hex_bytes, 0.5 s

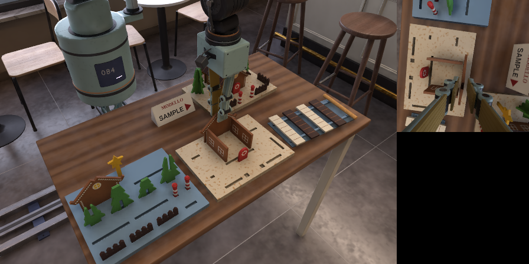R 57 603 705, 0 100 -1, -57 0 82, 22. Base. Camera 723, -1 70 71, 100 1 0

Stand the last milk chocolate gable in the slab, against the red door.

9CC7E65EF800800800DFC800800800
